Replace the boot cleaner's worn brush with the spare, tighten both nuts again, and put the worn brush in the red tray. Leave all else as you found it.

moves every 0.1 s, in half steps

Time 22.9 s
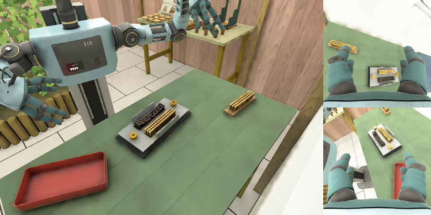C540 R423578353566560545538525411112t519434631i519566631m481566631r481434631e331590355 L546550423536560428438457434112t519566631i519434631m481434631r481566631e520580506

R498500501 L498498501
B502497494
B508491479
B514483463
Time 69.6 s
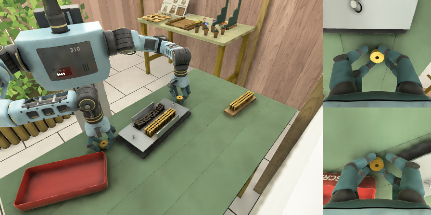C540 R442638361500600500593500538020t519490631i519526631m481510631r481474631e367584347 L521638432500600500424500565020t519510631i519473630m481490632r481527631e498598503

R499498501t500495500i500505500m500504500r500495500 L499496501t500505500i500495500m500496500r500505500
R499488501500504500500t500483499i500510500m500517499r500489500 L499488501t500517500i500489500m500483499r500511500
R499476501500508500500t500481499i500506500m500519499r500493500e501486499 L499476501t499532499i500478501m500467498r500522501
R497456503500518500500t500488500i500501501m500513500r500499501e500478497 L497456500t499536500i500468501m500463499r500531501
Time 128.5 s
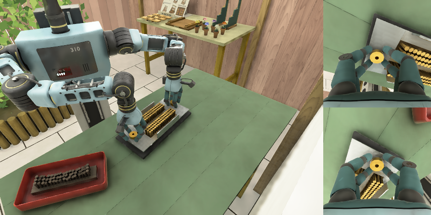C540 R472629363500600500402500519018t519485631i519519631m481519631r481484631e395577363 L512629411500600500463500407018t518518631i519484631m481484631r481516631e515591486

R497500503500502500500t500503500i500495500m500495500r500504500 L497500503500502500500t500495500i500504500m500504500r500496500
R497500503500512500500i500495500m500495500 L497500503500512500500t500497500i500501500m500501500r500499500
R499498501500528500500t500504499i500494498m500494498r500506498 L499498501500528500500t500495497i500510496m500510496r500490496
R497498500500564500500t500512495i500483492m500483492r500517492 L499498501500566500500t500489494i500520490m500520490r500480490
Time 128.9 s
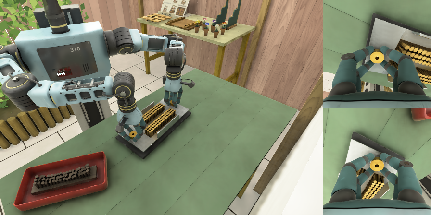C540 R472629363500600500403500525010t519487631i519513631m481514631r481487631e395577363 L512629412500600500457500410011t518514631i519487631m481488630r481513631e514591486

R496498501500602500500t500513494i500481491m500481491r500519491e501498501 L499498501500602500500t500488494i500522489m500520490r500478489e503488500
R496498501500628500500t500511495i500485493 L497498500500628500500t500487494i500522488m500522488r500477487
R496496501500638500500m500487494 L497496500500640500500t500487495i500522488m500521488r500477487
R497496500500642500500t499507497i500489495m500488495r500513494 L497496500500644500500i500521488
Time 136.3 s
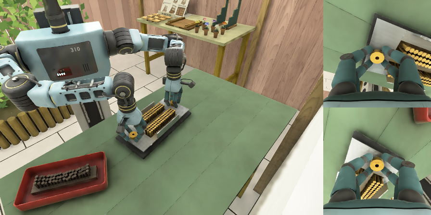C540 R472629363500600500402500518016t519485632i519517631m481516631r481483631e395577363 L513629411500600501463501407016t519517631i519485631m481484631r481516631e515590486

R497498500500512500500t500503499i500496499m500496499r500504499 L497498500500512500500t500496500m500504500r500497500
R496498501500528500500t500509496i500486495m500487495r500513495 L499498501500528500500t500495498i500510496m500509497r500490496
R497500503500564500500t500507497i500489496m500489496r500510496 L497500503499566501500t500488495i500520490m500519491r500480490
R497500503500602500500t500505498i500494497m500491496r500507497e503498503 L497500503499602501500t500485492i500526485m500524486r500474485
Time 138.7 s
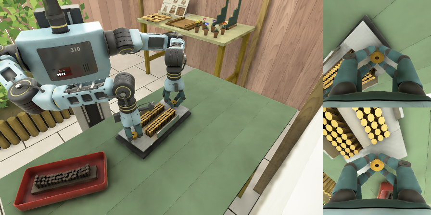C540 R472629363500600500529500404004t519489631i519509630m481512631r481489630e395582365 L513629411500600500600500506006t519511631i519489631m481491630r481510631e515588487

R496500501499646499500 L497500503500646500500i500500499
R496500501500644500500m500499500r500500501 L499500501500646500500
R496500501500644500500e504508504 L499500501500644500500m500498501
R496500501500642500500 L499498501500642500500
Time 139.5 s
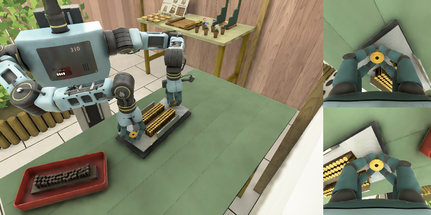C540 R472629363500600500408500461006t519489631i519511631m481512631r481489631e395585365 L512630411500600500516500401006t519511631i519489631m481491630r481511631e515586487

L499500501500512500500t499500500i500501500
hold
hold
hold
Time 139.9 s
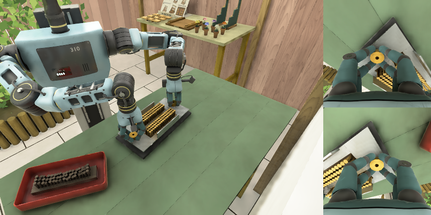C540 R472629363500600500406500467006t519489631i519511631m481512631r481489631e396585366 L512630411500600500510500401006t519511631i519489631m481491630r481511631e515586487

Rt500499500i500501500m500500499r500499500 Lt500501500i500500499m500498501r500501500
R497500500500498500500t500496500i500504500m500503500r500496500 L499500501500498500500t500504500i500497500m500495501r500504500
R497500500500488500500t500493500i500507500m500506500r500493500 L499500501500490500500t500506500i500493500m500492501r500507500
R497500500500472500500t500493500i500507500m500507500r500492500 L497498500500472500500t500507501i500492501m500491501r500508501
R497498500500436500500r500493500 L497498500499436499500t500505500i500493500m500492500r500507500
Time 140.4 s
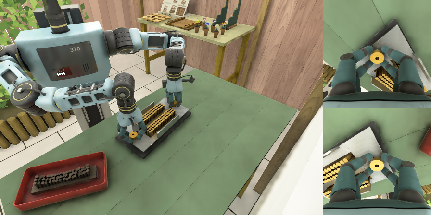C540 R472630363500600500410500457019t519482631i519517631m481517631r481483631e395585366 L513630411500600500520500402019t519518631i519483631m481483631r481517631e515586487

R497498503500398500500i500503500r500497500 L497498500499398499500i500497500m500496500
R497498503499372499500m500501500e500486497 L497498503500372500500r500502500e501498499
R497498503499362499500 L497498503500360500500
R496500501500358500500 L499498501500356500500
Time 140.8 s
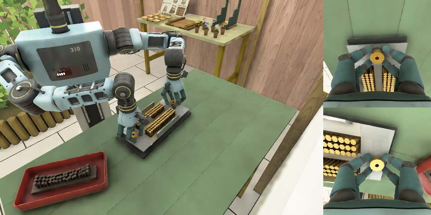C540 R472630363500600500459500409022t519481631i519519631m481519631r481481631e395583365 L513630412500600500579500439022t519519631i519481631m481481631r481520631e515587487

R497498500500356500500 L497498500500356500500r500499500
R497498500500356500500 L497498500500356500500
R497498500500356500500e501486499 L497498500500354500500e501500499
R496500501500356500500 L499500501500354500500
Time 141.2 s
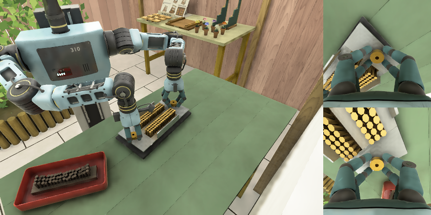C540 R472630363500600500540500408022t519481631i519519631m481519631r481481631e395582364 L513630411500600500598500518022t519519631i519481631m481481631r481519631e515588487

R496500501500356500500 L499500501501354499500
R497498503500356500500 L499498501501356499500
R499498501500356500500 L497498500500356500500e500500500
R499498501500356500500 L496498501499356499500
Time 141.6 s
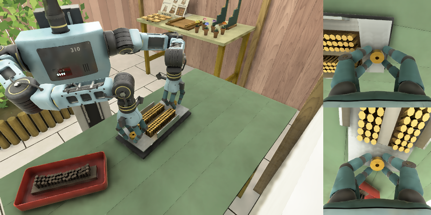C540 R472630363500600500595500468022t519481631i519519631m481519631r481481631e395581364 L513630411500600500553500585022t519519631i519481631m481481631r481519631e515588486

R497498500500356500500 L497498503499354499500
R496498501500356500500e506488500 L499498501499354499500
R496498501500356500500 L499498501500354500500
R497500503500356500500 L499500501500354500500e501498499
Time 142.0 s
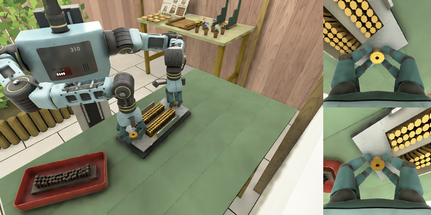C540 R472630363500600500588500548022t519481631i519519631m481519631r481481631e395579364 L513630411500600500472500596022t519519631i519481631m481481631r481519631e515589486

R499500501500356500500 L496498501500356500500
R499498501500356500500 L496498501500356500500
R497498500500356500500 L497498500499356499500
R496498501500354500500e504490502 L499498501499354499500
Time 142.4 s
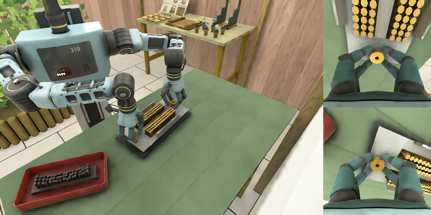C540 R472630363500600500523500597022t519481631i519519631m481519631r481481631e395579364 L512630411500600500410500543022t519519631i519481631m481481631r481519631e515589486

R496498501500354500500 L499498501499354499500
R497498503499356499500 L499498501500354500500e500500500
R497500503499356499500 L496500501500356500500
R499500501500356500500 L496500501500356500500
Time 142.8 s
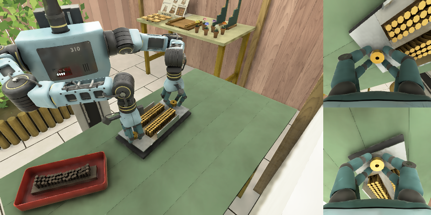C540 R472630363500600500443500582022t519481631i519519631m481519631r481481631e395577363 L513630411500600500407500462022t519519631i519481631m481481631r481519631e515590486

R497500500500358500500 L497498500499358499500
R497498500500374500500 L499498501500372500500
R496498501499396499500e500492500 L499498501500394500500e501498499
R496498501499434499500 L497498503501432499500
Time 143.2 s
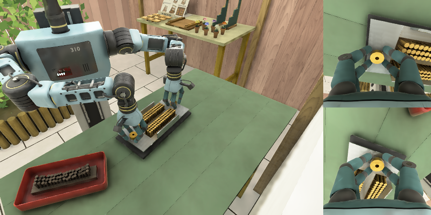C540 R472630363500600500404500527022t519481631i519519631m481519631r481481631e395577363 L513630411500600500454500411022t519519631i519481631m481481631r481519631e514591486

R497498503500466500500
hold
L497498500500496500500
hold
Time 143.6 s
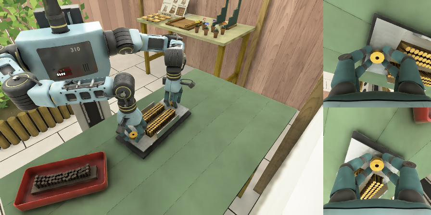C540 R472630363500600500402500518022t519481631i519519631m481519631r481481631e395576363 L512630411500600500463500407022t519519631i519481631m481481631r481519631e515590486

hold
hold
Rt500505500i500496500m500495500r500505500 Lt500496500i500505500m500505500r500495500
R497500500499502499500 L499498501500502500500
R497500500500512500500i500496500m500495500 L499498501500512500500t500496500i500505500
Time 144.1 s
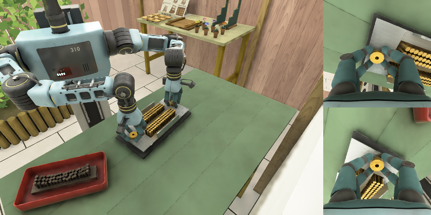C540 R472630363500600500402500518016t519484631i519517631m481516631r481484631e395576363 L512630411500600500463500407017t519517631i519484631m481484631r481516631e515590486

R496500501500528500500t500503500i500496500m500496500r500504500 L499500501500528500500t500496500i500504500m500504500r500496500
R496498501500564500500t500503499i500495498m500495498r500505498 L497500503500566500500t500493498i500510496m500510496r500490496
R497498503500602500500t500510496i500486494m500485494r500515494 L497500503500602500500t500497500i500502500m500502500r500498500
R497498500500628500500t500513494i500480491m500479490r500520490 L496498501500628500500t500494497i500512495m500511495r500488495
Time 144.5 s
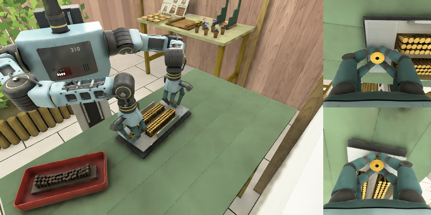C540 R472630363500600500417500556003t519491629i519509629m481509629r481490629e395577363 L513630412500600501429500430007t519511630i519488630m481489630r481512630e514591486

R497498500500640500500t500513494i500481491m500479489r500520490e503500503 L497498500500640500500t500489495i500519491m500517492r500481491e503490500
R497498500500642500500t499510496i500484493m500483492r500517492 L497498500500644500500t500490496i500518492m500516493r500482492
R497496500500644500500t499507497i500487494m500486493r500514493 L497496500499646501500t500493497i500514493m500513494r500486493
R497496500500644500500t499506498i500489495m500488495r500512495 L497496500499646501500t499494498i500512495m500511495r500488495
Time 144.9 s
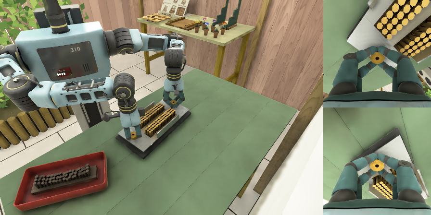C540 R472630363500600500484500599000t519493629i519508629m481508629r481492629e395578363 L513630411500600500400500505000t519508629i519492629m481493629r481508629e515590486

R497498500500644500500t499504499i500491497m500490496r500509496 L496496501500646500500t499496499i500510496m500508497r500490496
R496498501500644500500t499503499i500494497m500493497r500507497e503502503 L496496501500644500500t499497499i500508497m500506497r500492497e501492501
R496498501500646500500t499501500i500496499m500495498r500505498 L496498501500644500500t499498500i500506498m500505499r500494498
R494498500500646500500t499500500i500497499m500497499r500503499 L497498500500646500500t499499500i500504499m500503499r500496499
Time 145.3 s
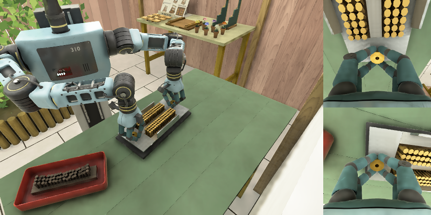C540 R472630363500600500562500578001t519492629i519509629m481509630r481491630e395579364 L513630411500600500436500577002t519509630i519491630m481492630r481509630e515589486

R496498498500646500500t499499501i500499500m500498500r500502500 L496498501500646500500t499500500i500502499m500502499r500498499
R497498500500644500500i500499500m500499500r500501500 L497498503500646500500i500501499m500501499r500499499
R497500500500644500500t500499501i500500501m500499500e503502503 L497498503501644501500t500501500m500501500e501494501
R496500501500644500500t500499500r500500499 L499498501501646501500i500501500m500500501r500499500
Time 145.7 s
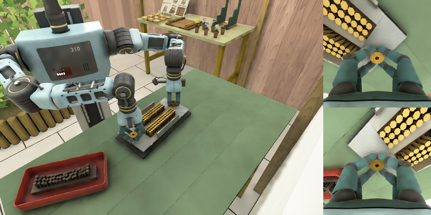C540 R472630363500600500600500507003t519491630i519510630m481510630r481490630e395580364 L513630411500600500515500599004t519509630i519490630m481491630r481510630e515589487

R496500501500644500500m500501500r500499500 L497498500501646499500t500501501i500501500r500500501
R496500501500644500500t499498500 L497498500500646500500m500499500e503492500
R496500501500644500500i500501500 L497500503500644500500t499501501i500501500
R496500501500646500500 L499500501500644500500i500499500r500500499
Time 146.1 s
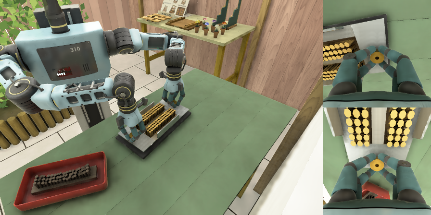C540 R472630363500600500579500439004t519490630i519510630m481510630r481490630e395581364 L513630411500600500577500564004t519510631i519489631m481490630r481510631e515588487

R496500501500646500500e503504503 L499500501500646500500r500501500
R496500501500644500500 L499500501500646500500
R497500500500644500500 L497500500500646500500
R497500500500644500500i500499500m500499500r500501500 L496500501500646500500t500502500e503490500
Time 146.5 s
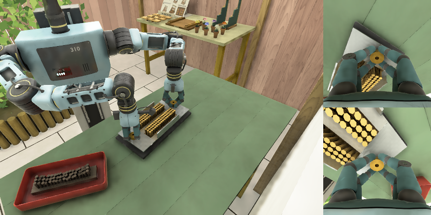C540 R472630363500600500497500400004t519489630i519510630m481510630r481490630e395582364 L513630411500600500597500475005t519510631i519489631m481490630r481510630e515588487

R496500501500644500500t500501500 L497498503500646500500
R496500501500644500500i500499500m500498500r500502500 L499498501500644500500m500499501
R496500501500642500500r500502499e501508504 L499500501500642500500
R496500501500626500500m500499500r500501499 L499500501500626500500
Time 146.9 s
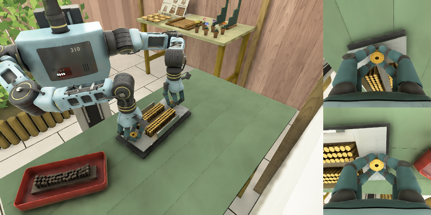C540 R472630363500600500425500434004t519489630i519509630m481509630r481490631e395584365 L512630411500600500547500412006t519511630i519489631m481490630r481510631e515587487

R499500501500604500500i500501500m500501500 L499500501500604500500
R499500501500568500500t499500500r500501500 L499500501500568500500
Rr500501500
hold
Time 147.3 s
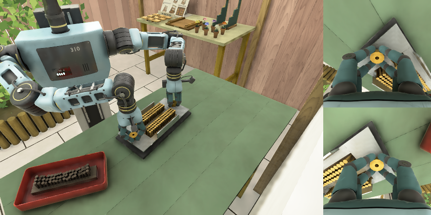C540 R472630363500600500406500466004t518489630i519510630m481510630r481490631e395585365 L512630411500600501511501401006t519511630i519489631m481490630r481510631e515586487

R497500500500504500500i500501501
Rm500501500r500499500
hold
Rt500499500i500502500m500502500 Lm500498500r500501500
Rt500496501i500505501m500505501r500496501 Lt499504500i500497500m500495500r500504500
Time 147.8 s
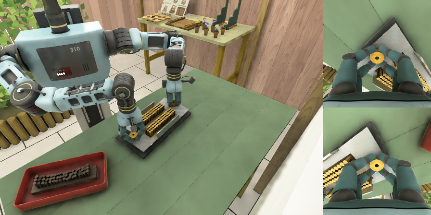C540 R472630363500600500406500467004t518489630i519510630m481510630r481489631e395585365 L512630411500600500511500401006t519511630i519489631m481491630r481511631e515586487

R497500500500494500500t500493501i500508501m500508501r500493501 L499498501499494499500t499507501i500493501m500492501r500507501
R499500501500482500500t500493501i500509501m500508501r500492501 L499498501499484499500t500507501i500492501m500491501r500508501
R499498501500454500500t500494500r500492500 L499498501500456500500t500506500m500492501r500507500
R497498503500416500500t500497500r500494500 L497498500500416500500t500503500i500497500r500504500
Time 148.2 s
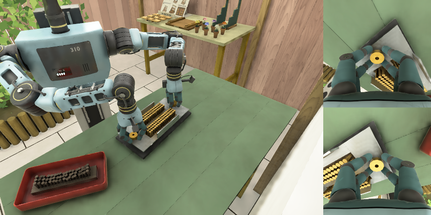C540 R472630363500600500409500458020t519482631i519518631m481518631r481482631e395585365 L513630411500600500520500402020t519518631i519482631m481483631r481518631e515587487

R497498503500382500500t500499500r500498500e500486497 L496498501500382500500t500501500m500498500r500501500e501496499
R496498501500364500500 L496498501500364500500
R497498500500358500500r500501500 L496498501500358500500
R497498500500356500500 L499498501500356500500
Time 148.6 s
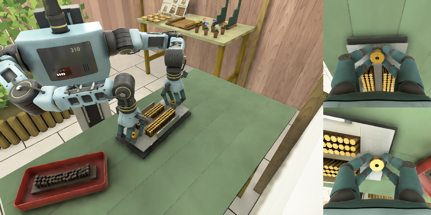C540 R472630363500600500459500409022t519481631i519519631m481519631r481480631e395583365 L512630411500600500580500440022t519519631i519481631m481481631r481519631e515587487

R497498500500356500500 L499500501501356499500
R497500503501356499500e500488497 L499500501501354499500e501498499
R496500501501356499500 L497498500499354499500
R496498501500354500500 L497498500499354499500
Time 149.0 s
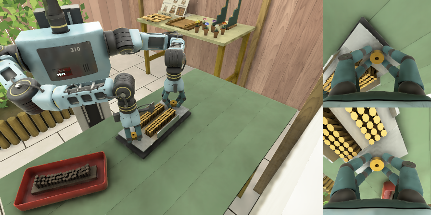C540 R472630363500600500540500408022t519481631i519519631m481519631r481480631e395582364 L513630412500600500598500519022t519519631i519481631m481481631r481519631e515587487

R497498500500354500500 L497498500499356499500
R499498501500354500500 L499498501500356500500e500502500
R499500501500356500500 L499498501500356500500
R497498503500356500500 L499498501500354500500
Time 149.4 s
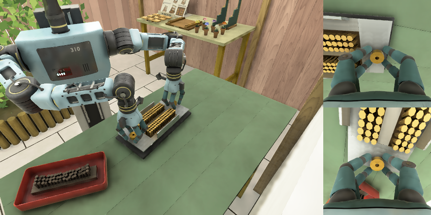C540 R472630363500600500591500459022t519481631i519519631m481519631r481480631e395580364 L513630411500600500561500579022t519519631i519481631m481481631r481519631e515588487

R496498501500356500500e503490500 L497498500500354500500
R496498501500354500500 L496498501500354500500
R497498500500354500500 L497500503499356499500e499502499
R499500501500354500500 L497500503499356499500
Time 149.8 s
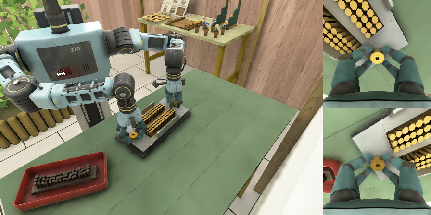C540 R472630363500600500587500550022t519481631i519519631m481519631r481480631e395579364 L512630411500600500471500596022t519519631i519481631m481481631r481519631e515589486

R499498501500356500500 L499498501499356499500
R497498503500356500500e501490501 L499498501500354500500e501498499
R496498501500356500500 L499498501500354500500
R496500501500354500500 L496498501500354500500
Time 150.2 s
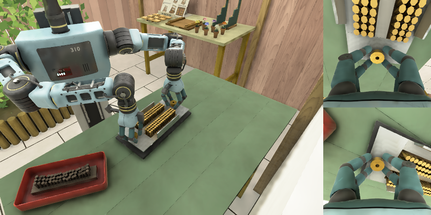C540 R472630363500600500521500598022t519481631i519519631m481519631r481480631e395578363 L513630411500600500410500543022t519519631i519481631m481481631r481519631e515589486

R497500503500354500500 L496498501499356499500
R499498501500354500500 L497498500499356499500
R499498501500364500500 L499498501499362499500e499504501
R497498500500380500500 L499500501500372500500
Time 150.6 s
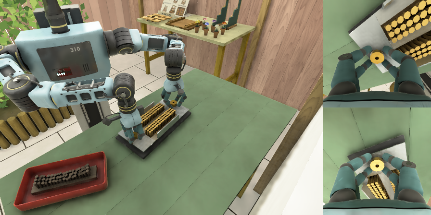C540 R472630363500600500442500582022t519481631i519519631m481519631r481480631e395578364 L513630411500600500407500462022t519519631i519481631m481481631r481519631e514591486

R496500501500412500500 L499498501500400500500
R496498501499448499500 L496498501500440500500
hold
hold
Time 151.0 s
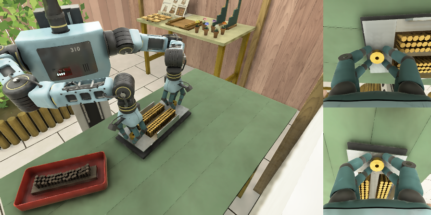C540 R472630363500600500416500554022t519481631i519519631m481519631r481480631e395578363 L513630411500600500431500427022t519519631i519481631m481481631r481519631e514591486

hold
hold
Rt500506500i500495500m500494500r500505500 Lt500495500i500505500m500505500r500495500
R499500501500502500500e503490503 L499498501500502500500
R499500501500512500500t500506500i500495500r500505500e500492503 L499498501500510500500t500495500i500505500m500505500r500495500
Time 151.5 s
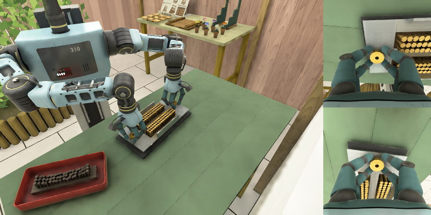C540 R472630363500600500415500553015t519485631i519516631m481516631r481483631e395577363 L512630411500600500432500426016t519516631i519484631m481483631r481516631e514591486

R497500500500528500500t500504500i500495500m500496500r500505500 L499498501500528500500t500495500i500505500m500505500r500495500
R497498500500566500500t500506498i500491497m500491497r500509497 L497500500500566500500t500496499i500506498m500506498r500494498
R496498501500602500500t500511495i500483492m500482492r500517492 L497500500500602500500t500490495i500515493m500515493r500485493
R497498503500628500500t500499500i500499500m500498500r500502500 L499500501500628500500t500485492i500522488m500522488r500478488e503490500
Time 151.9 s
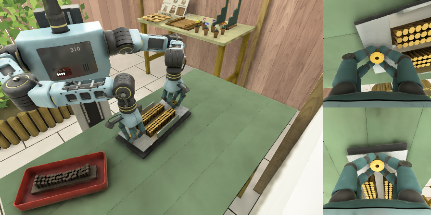C540 R472630363500600500436500577004t519491630i519511630m481511631r481488630e395577363 L512630411500600500413500451006t519511630i519489630m481489630r481511630e514591486

R496498501500640500500t500498501 L499498501500640500500t500488494m500520490
R497498500500644500500m500499500e504500504 L497496500500644500500t499488494m500520490r500480489
R497498500500644500500t500504499i500495498m500493497r500506498 L496496501500644500500t499488494i500520489m500521489r500479488
R497498500500646500500t500506497i500491496m500489495r500509496 L496496501500646500500i500518490m500518490r500480489
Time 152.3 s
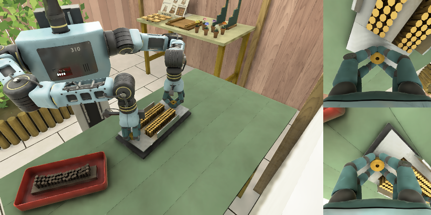C540 R472630363500600500511500599007t519489631i519512631m481512632r481488631e395578364 L513630411500600500404500529000t519507628i519493629m481493629r481508629e515589486

R496500501500646500500t500504498i500493497m500492497r500507497 L496496501500646500500t499491496i500517491m500516491r500482490
R496498501499646499500t500502499i500495498m500494498r500504498 L496496501500646500500e501494501
R497498500499644499500t500501500 L496496501500644500500t499493497i500516492m500515492r500483491
R497498500499644499500t500503499i500494497m500493497r500506497e503502503 L497496503500644500500i500515492m500514493r500484492
